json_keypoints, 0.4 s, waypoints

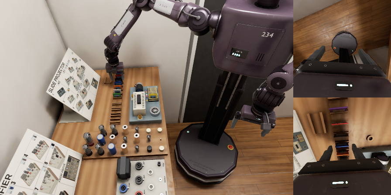R 136 -705 81, -1 1 -100, -48 88 1, 64. L 305 96 197, 0 0 -100, 8 -100 0, 110. Base. Camera 866 -84 864, -60 -33 -73, -44 90 -4
{"right": {"points": [137.1, -705.6, 201.2, 156.2, -741.7, 80.9, 116.2, -668.1, 81.6]}, "left": {"points": [305.4, 95.9, 317.0, 310.2, 31.5, 196.8, 299.8, 161.1, 197.2]}, "base": [0.0, 0.0, 0.000]}

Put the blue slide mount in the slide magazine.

{"right": {"points": [136.9, -705.5, 167.7, 156.8, -742.0, 47.6, 116.9, -668.4, 47.8]}, "left": {"points": [305.1, 96.6, 317.0, 310.0, 32.1, 196.9, 299.6, 161.7, 197.2]}, "base": [0.2, 0.0, 0.000]}
